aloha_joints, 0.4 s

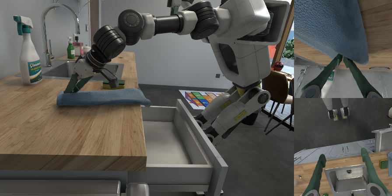R joints 164 3 -91 98 -83 42 -172, 433 7 1194, 0 0 -100, 0 100 0, 124. L joints 119 32 -124 21 -25 43 90, 886 532 933, 59 -27 -77, 42 91 1, 3. Torso joints 404. Camera 677 1176 1164, -10 -93 -34, -99 8 8
[2.081, 0.557, -2.168, 0.369, -0.436, 0.750, 1.575, 0.02, 2.855, 0.049, -1.594, 1.718, -1.456, 0.733, -3.005, 1.00, 0.404]

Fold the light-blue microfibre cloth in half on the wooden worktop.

[2.121, 0.544, -2.191, 0.356, -0.471, 0.780, 1.580, 0.00, 2.855, 0.049, -1.594, 1.719, -1.456, 0.733, -3.004, 1.00, 0.404]
